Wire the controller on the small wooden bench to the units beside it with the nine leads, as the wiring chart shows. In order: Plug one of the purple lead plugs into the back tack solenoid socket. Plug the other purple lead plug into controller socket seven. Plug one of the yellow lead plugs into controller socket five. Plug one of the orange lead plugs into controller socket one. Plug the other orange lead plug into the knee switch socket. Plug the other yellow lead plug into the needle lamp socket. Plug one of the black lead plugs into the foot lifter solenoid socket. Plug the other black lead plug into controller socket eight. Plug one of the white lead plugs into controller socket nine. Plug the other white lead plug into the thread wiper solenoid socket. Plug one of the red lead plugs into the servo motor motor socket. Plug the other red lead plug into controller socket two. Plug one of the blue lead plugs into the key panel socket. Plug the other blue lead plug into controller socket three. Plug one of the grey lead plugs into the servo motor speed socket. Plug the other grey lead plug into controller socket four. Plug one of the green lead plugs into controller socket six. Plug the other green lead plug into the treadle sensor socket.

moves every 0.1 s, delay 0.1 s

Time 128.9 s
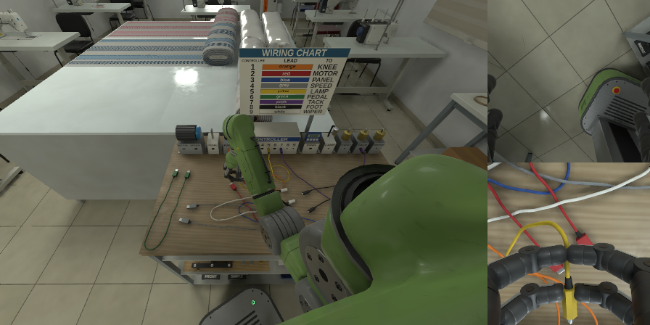C549 R494652363499600500400499498000t518493631i518505631m482511629r482489629e523617297 L358670228500600499561500579126t518574647i518426647m482426647r482574647e431629221 E470550

hold
R501499499
R501499499500500500500
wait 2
B499499500
B499498500
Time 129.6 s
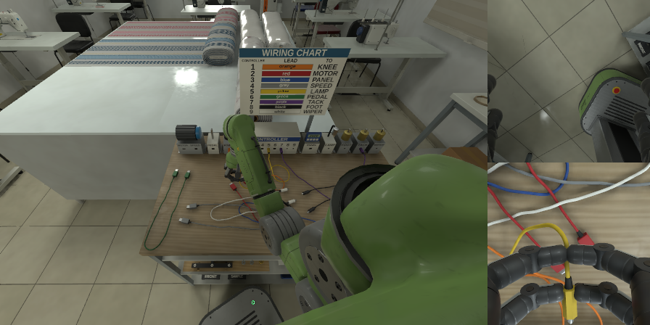C549 R495652362499600500400499501000t518493631i518505631m482511629r482489629e524617297 L358670228500600499561500579126t518574647i518426647m482426647r482574647e431629221 E470550

B498496500
B497495500
B496494500
B496493500
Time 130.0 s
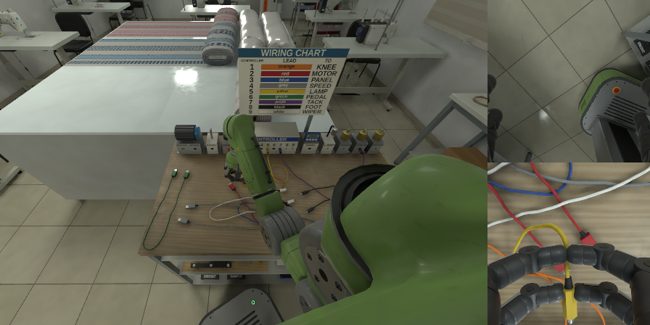C549 R495652362499600500400499501000t518493631i518505631m482511629r482489629e524617297 L358670228500600499561500579126t518574647i518426647m482426647r482574647e432629221 E470550

B496492500
B496492500
B495492500
B495491500
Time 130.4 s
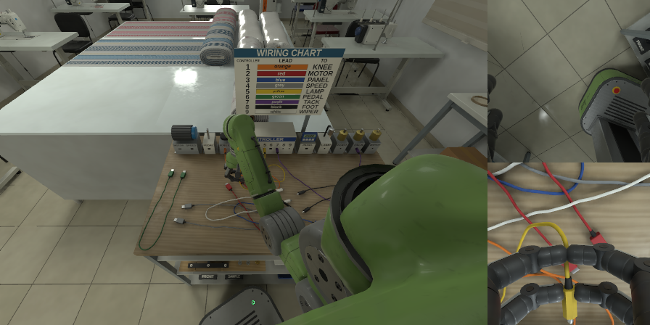C549 R495652363499600500400499501000t518493631i518505631m482511629r482489629e524617297 L358670228500600500561500579126t518574647i518426647m482426647r482574647e431629221 E470550

B495491500
B495492500
B495493500
B496493500
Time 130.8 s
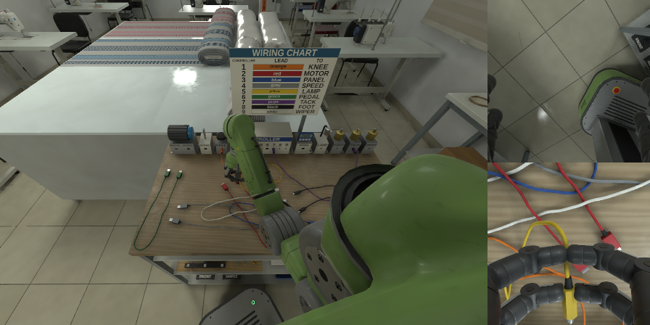C549 R495652362499600500400499501000t518493631i518505631m482511629r482489629e524617297 L358670228500600499561500579126t518574647i518426647m482426647r482574647e431629221 E470550

B497494500
B497495500
B498496500
hold
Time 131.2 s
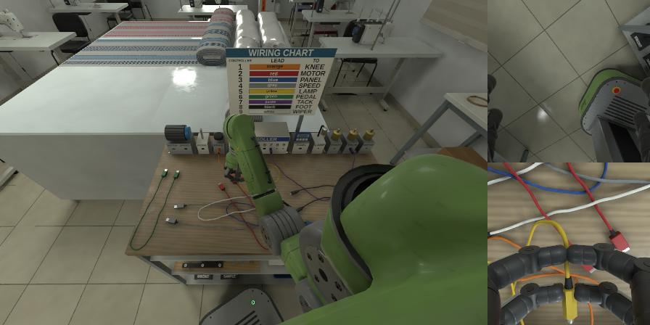C549 R495652363499600500400499501000t518493631i518505631m482511629r482489629e524617297 L358670228500600499561500579126t518574647i518426647m482426647r482574647e431629221 E470550

B499499500
B496494500
B491485500
B486475500
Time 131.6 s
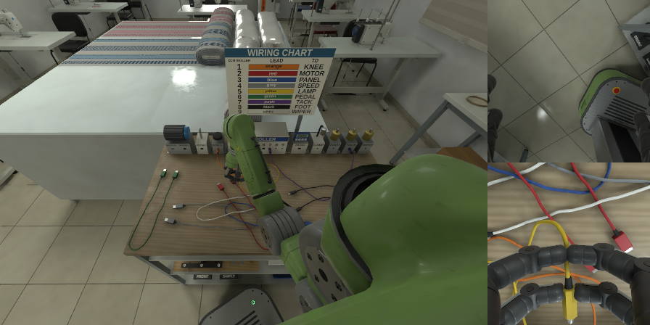C549 R495652362500600500400500501000t518493631i518505631m482511629r482489629e525617297 L358670228500600499561500579126t518574647i518426647m482426647r482574647e432629221 E470550

B481467500
B477459500
B473453500
B470449500
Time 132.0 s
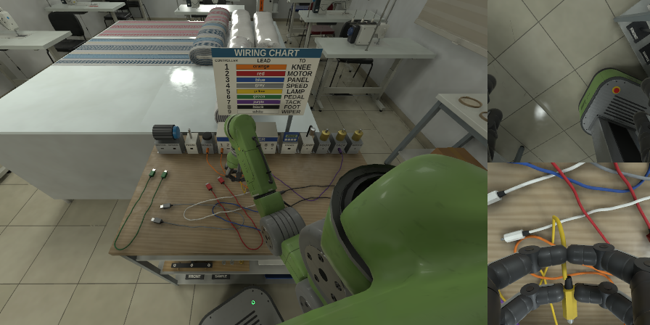C549 R496652363499600500400499501000t518493631i518505631m482511629r482489629e525617297 L359670228500600499561500579126t518574647i518426647m482426647r482574647e433629221 E470550

B468445500
B467443500
B467443500
B468444500
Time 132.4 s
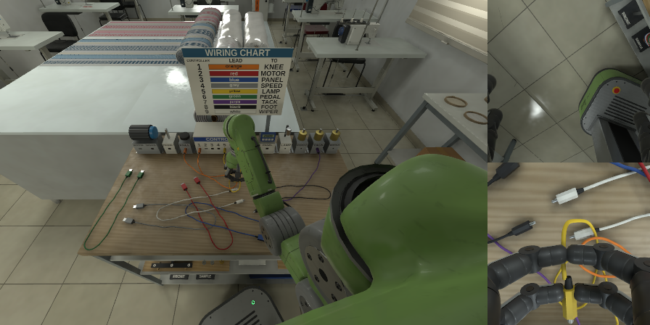C549 R495652362499600500400499501000t518493631i518505631m482511629r482489629e524617297 L358670228500600500561500579126t518574647i518426647m482426647r482574647e432629221 E470550

B469446500
B472451500
B475458500
B479465500
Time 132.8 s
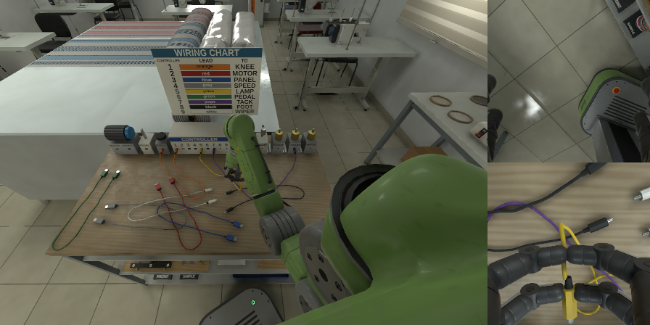C549 R494652363499600500400499501000t518493631i518505631m482511629r482489629e522617297 L357669228500600499561501579126t518574647i518426647m482426647r482574647e430629221 E470550

B484472500
B490481500
Rt500517486 B495490500
hold
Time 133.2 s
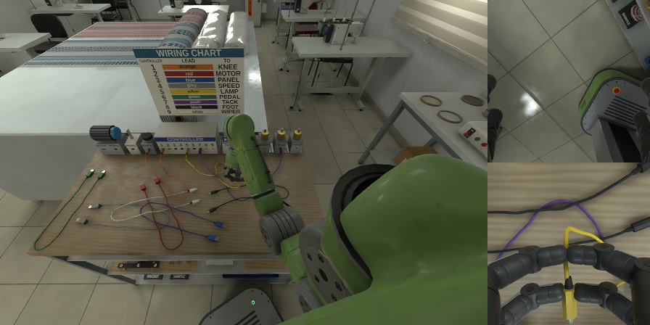C549 R494652363499600500400499501000t518493631i518505631m482511629r482489629e522617297 L357669228499600500561501579126t518574647i518426647m482426647r482574647e430629221 E470550

hold
hold
hold
hold
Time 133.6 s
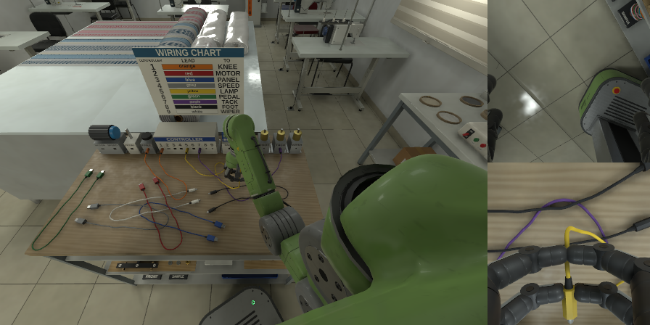C549 R495652363499600500400499501000t518493631i518505631m482511629r482489629e524617297 L358670228500600499561500579126t518574647i518426647m482426647r482574647e432629221 E470550

hold
hold
hold
hold
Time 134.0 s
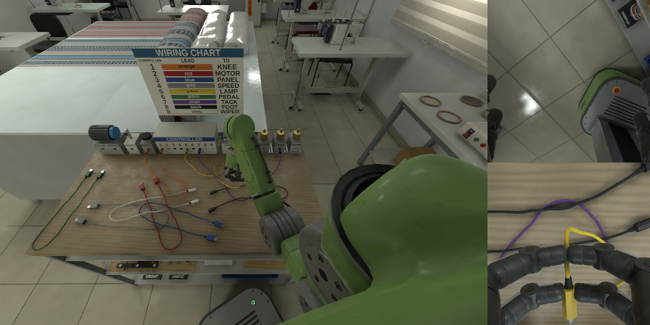C549 R495652362499600500400499501000t518493631i518505631m482511629r482489629e523617297 L357670228500600499561500579126t518574647i518426647m482426647r482574647e431629221 E470550

hold
hold
R502499500
R503499503
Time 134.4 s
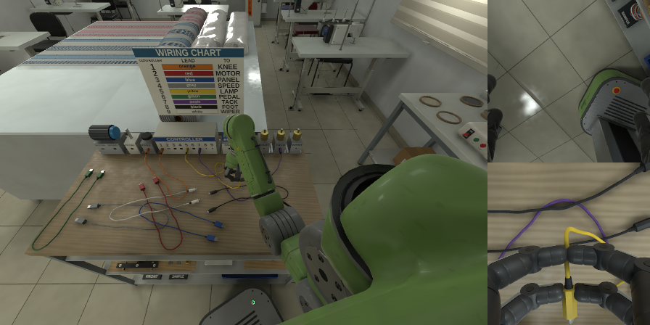C549 R495652362499600500400499501000t518493631i518505631m482511629r482489629e524617297 L358670228500600499561500579126t518574647i518426647m482426647r482574647e431629221 E470550

R504500508499500500500
R506502516498500500500e498494516
R508505524497500500500e498490522
R511508531496500500500e498488528
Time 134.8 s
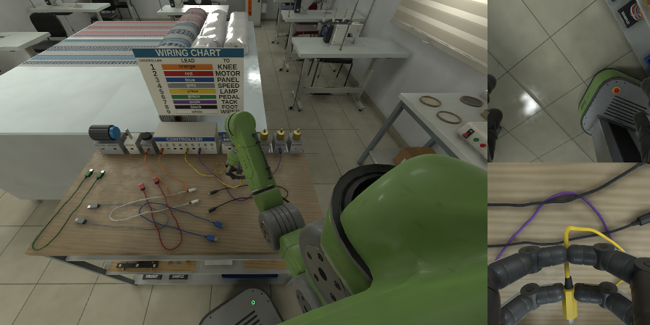C549 R496652367499600498400499501000t518493631i518505631m482511629r482489629e523616301 L358670228500600500561500579126t518574647i518426647m482426647r482574647e431629221 E470550

R513512535496500500500e499488533
R513515536496500500500e499490536
R512516536496500500500e499491536
R510517533497500501500
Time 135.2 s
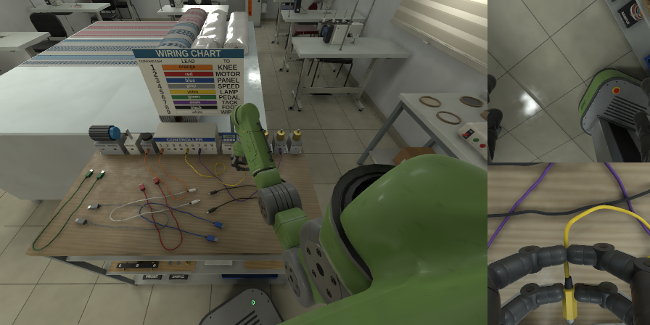C549 R501658381500600490400500501000t518493631i518505631m482511629r482489629e522611315 L358670228500600500561500579126t518574647i518426647m482426647r482574647e431629221 E470550

R508517530498500501500
R505516525
R502514520
R501511515
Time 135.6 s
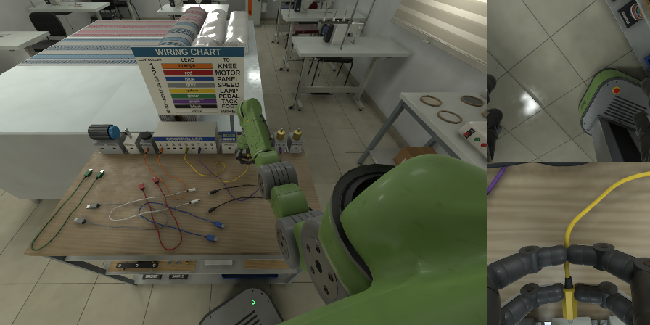C549 R504664394500599485400500501000t518493631i518505631m482511629r482489629e522606328 L358669228500600499561501579126t518574647i518426647m482426647r482574647e431628220 E470550

R501506511
R501503507
R500501503
hold
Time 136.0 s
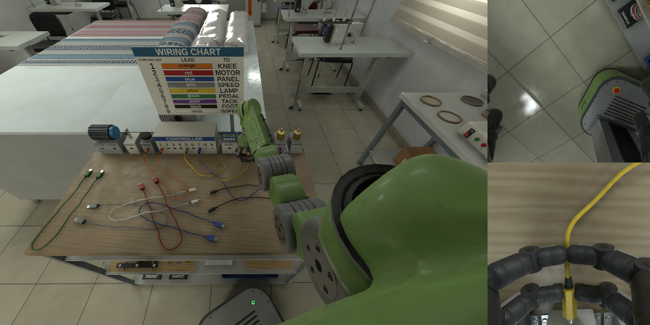C549 R504668400499599486400499501000t518493631i518505631m482511629r482489629e521605333 L358669228500600499561500579126t518574647i518426647m482426647r482574647e431629220 E470550

R501500499
R501500499
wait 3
R500499499
hold
hold
R500500499
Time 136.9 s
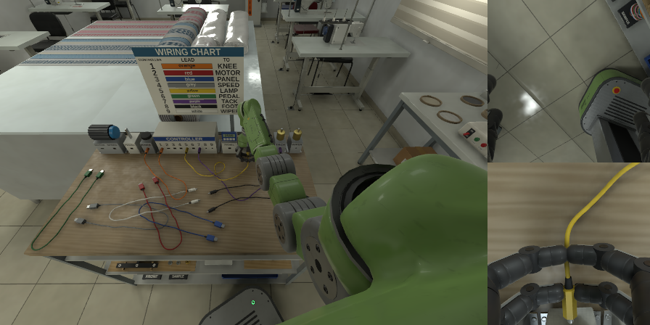C549 R504668400499599486400499501000t518493631i518505631m482511629r482489629e521605333 L358669228500600499561500579126t518574647i518426647m482426647r482574647e431629220 E470550

hold
hold
hold
R501499500500500499500
R501499502
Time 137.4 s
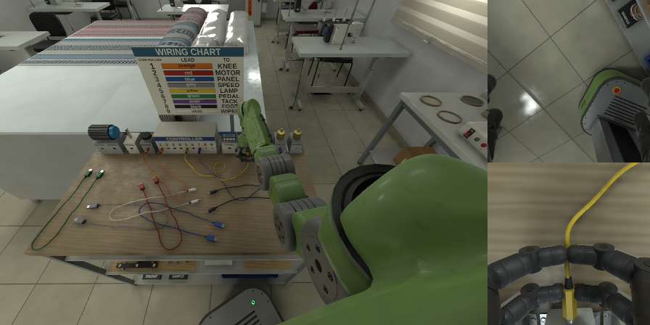C549 R504668400499599486400500501000t518493631i518505631m482511629r482489629e521605333 L358669228500600499561500579126t518574647i518426647m482426647r482574647e431629220 E470550

R501499505
R501499506
R501499506
R501499506501500500500
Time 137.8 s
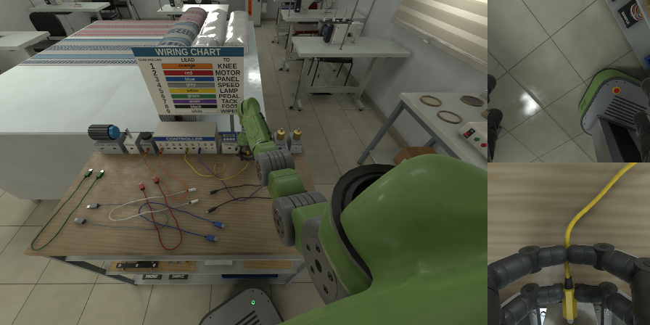C549 R504668403500599486400500501000t518493631i518505631m482511629r482489629e521603336 L358669228500600499561500579126t518574647i518426647m482426647r482574647e431629220 E470550

R501498505503500500500
R501498505506500500500
R500498505506500500500
R500497506505500500500
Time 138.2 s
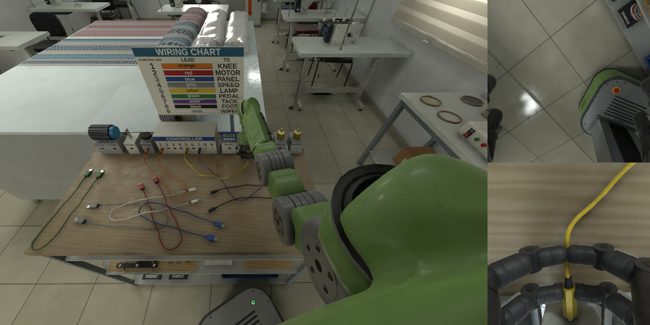C549 R504668405500600491400500501000t518493631i518505631m482511629r482489629e521603336 L358669228500600500561500579126t518574647i518426647m482426647r482574647e431629221 E470550

R501497508
R501497510502500500500
R501497510
R501498508
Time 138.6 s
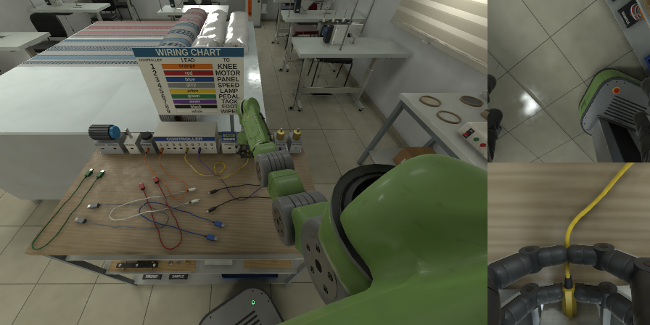C549 R504668408500600494400500501000t518493631i518505631m482511629r482488630e521604337 L358669228500600500561500579126t518574647i518426647m482426647r482574647e431629221 E470550

R501497507
hold
R501497504
R501498501
